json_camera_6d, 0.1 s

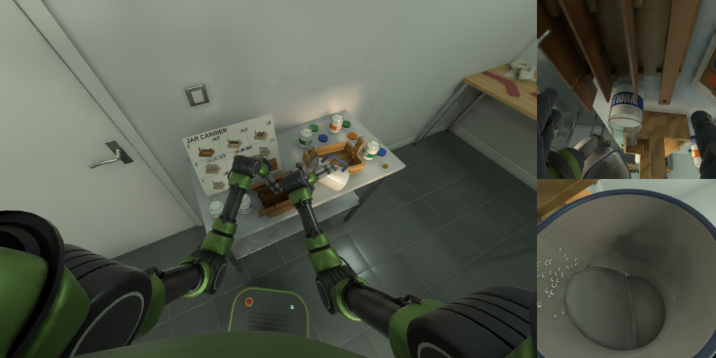R 252 -26 864, 82 -30 49, 35 -42 -84, 92, tips 0 -55 145, 12 54 147, -12 56 147. L 27 -6 889, 54 41 73, -22 -78 59, 126, tips 0 75 145, 12 -74 147, -12 -74 147. Base. Head 6 55. Camera 858, 0 -57 -82
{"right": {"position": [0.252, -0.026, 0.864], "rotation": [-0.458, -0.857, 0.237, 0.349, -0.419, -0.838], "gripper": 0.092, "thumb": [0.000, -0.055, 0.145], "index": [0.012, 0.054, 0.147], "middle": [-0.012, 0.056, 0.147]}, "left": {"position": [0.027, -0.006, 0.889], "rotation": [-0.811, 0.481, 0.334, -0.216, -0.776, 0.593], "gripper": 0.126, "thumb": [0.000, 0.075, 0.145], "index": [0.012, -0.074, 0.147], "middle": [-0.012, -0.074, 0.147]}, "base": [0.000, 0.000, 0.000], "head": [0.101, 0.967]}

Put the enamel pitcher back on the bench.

{"right": {"position": [0.248, -0.030, 0.859], "rotation": [-0.479, -0.830, 0.285, 0.271, -0.449, -0.851], "gripper": 0.078, "thumb": [0.000, -0.014, 0.139], "index": [0.012, 0.023, 0.145], "middle": [-0.012, 0.022, 0.144]}, "left": {"position": [0.027, -0.006, 0.888], "rotation": [-0.811, 0.481, 0.334, -0.216, -0.776, 0.593], "gripper": 0.126, "thumb": [0.000, 0.075, 0.145], "index": [0.012, -0.074, 0.147], "middle": [-0.012, -0.074, 0.147]}, "base": [0.000, 0.000, 0.000], "head": [0.101, 0.967]}
